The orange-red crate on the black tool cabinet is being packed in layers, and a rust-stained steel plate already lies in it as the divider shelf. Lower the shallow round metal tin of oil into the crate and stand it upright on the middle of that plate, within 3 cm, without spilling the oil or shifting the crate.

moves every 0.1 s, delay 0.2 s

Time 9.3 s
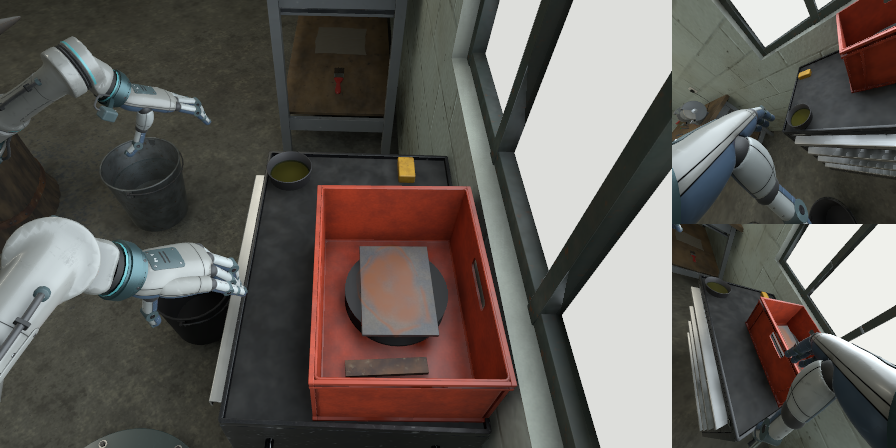C551 R451643334500600500581500558093t515490622i521603619m504605623r487605619l472601598e412593234 L417658433502600498420500441093t515533608i521374604m504373608r487373605l470380582e322655426

R498500483 L539516522491497492500
R497500481 L541520523490497491500t500502499
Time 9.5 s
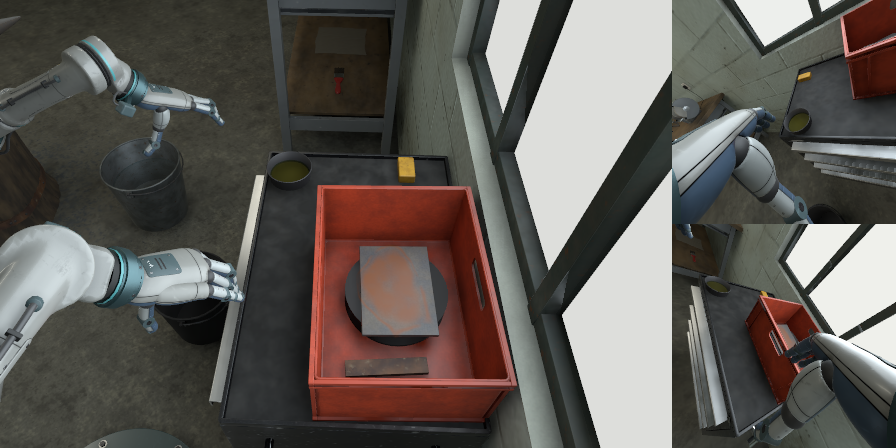C551 R450642332500600500581500558093t515490622i521603619m504605623r487605619l472601598e411593231 L425661436505600492420499440093t515530610i521376605m504375609r487374605l470380582e323651427

R496499481e500514481 L540521522490497490500
R496499481e502515481 L540523522492498492500
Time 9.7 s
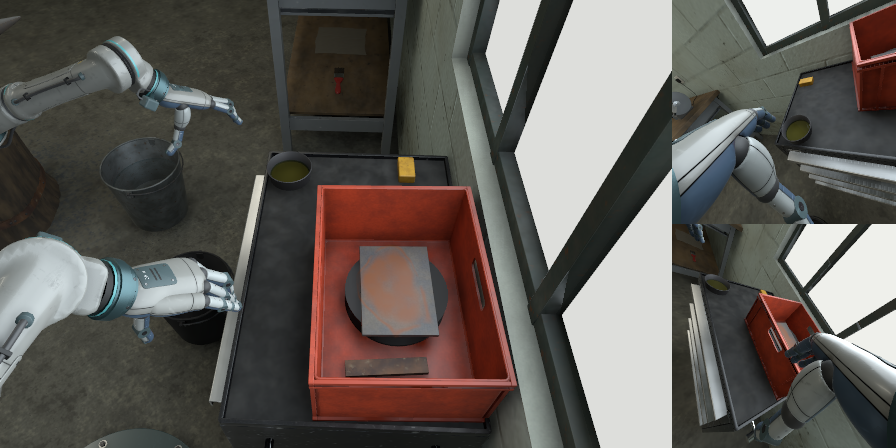C551 R450643328500600501581500558093t515490622i521603619m504605623r487605619l472601598e410594228 L434665441510598485421499439093t515531609i521376605m504374609r487374605l470380583e325647428

R497499482e500513483 L539524521
R498499484e500512485 L539526520499499498500
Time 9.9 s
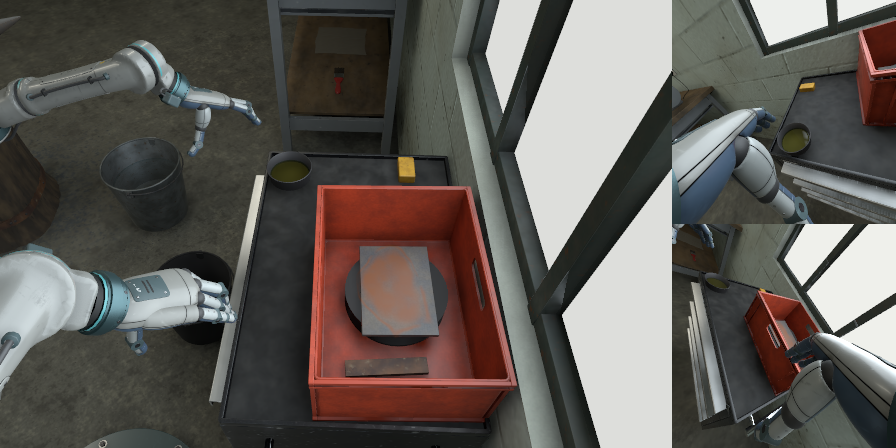C551 R449642323500600501581500558093t515490622i521603619m504605623r487605619l472601598e410597223 L442669445517596478422499437093t515531609i521376605m504374609r487374605l470380583e329643428

R498500487e501511488 L538528519
R498500491e501508491 L534527518
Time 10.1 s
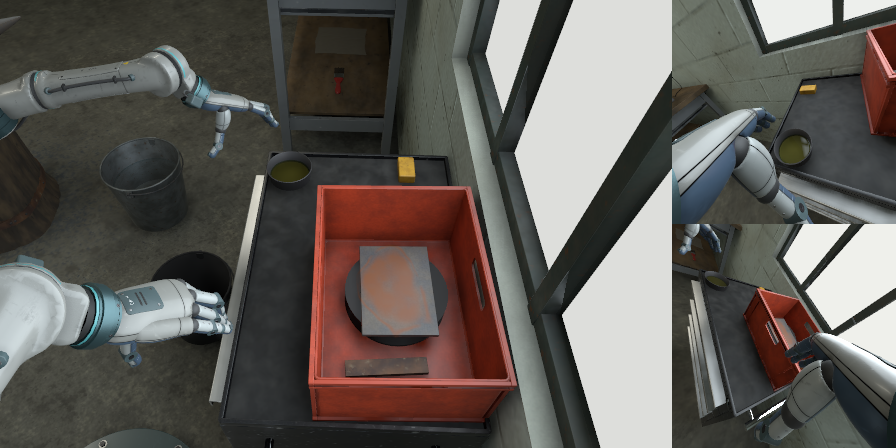C551 R448642320500600501581500558093t515490622i521603619m504605623r487605619l472601598e410599219 L451675450518595476422499437093t515531609i521376605m504374609r487374605l470380583e335637428

R499500494 L529524515501499499500
L521518510
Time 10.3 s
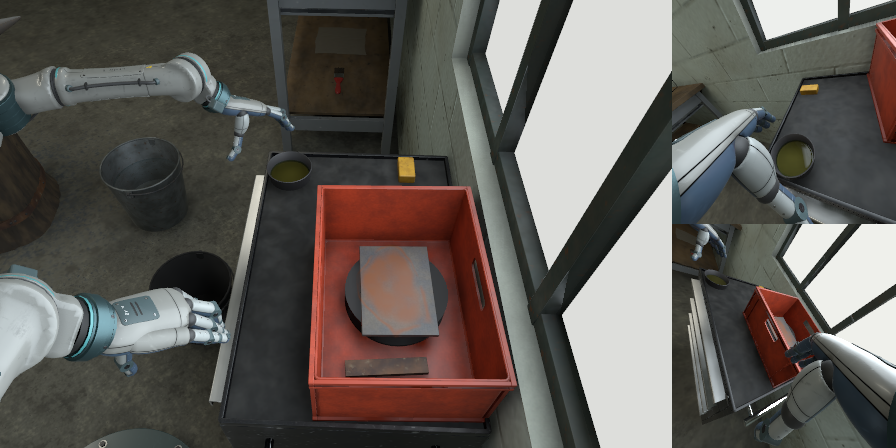C551 R448642317500600501582500558093t515490622i521603619m504605623r487605619l472601598e410602216 L459681454518595475422499437093t515531609i521376605m504374609r487374605l470380583e344633428

L513512506
L506506504
